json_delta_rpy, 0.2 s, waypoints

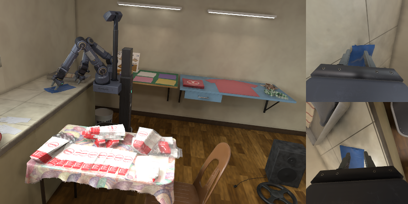R 349 123 68, 49 -28 -83, -77 31 -56, 42. L 470 379 70, 55 -14 -82, 77 -31 57, 42. Base. Camera -667 2417 823, 7 -93 -36, -99 -11 8

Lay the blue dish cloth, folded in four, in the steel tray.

{"right": {"position": {"x": -1.4, "y": -1.1, "z": 15.8}, "rotation": {"roll": 3.2, "pitch": 3.1, "yaw": 1.1}}, "left": {"position": {"x": -3.0, "y": 3.3, "z": 14.4}, "rotation": {"roll": 0.0, "pitch": 5.0, "yaw": -1.0}}}
